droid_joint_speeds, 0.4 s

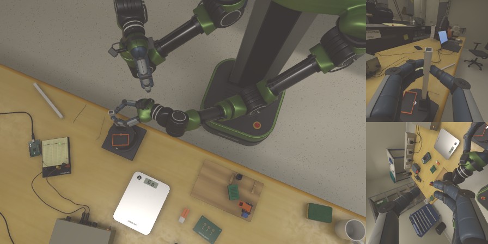R joints 44 61 128 -101 92 8, 501 -332 1256, 62 44 -65, -54 -37 -76, 25, tips 0 -22 145, 12 21 147, -12 21 147. L joints -45 48 67 68 -64 37, 569 -460 1010, 47 -87 -14, -88 -47 -2, 6, tips 0 12 144, 12 -12 146, -12 -12 146. Torso joints 414. Base. Camera 813 -95 2130, -26 -10 -96, -36 93 0

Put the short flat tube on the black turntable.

[0.00, 0.00, 0.00, 0.00, 0.00, 0.00, 0.80, 0.000, 0.000, 0.000, 0.000, 0.000, 0.000, 0.000, 0.000, 0.000, 0.00, -0.07, -0.09, 0.07, 0.06, -0.16, 1.00, 0.000, 0.000, 0.000, 0.000, 0.000, 0.000, 0.000, 0.000, 0.000, 0.000, 0.000, 0.000, 0.000]
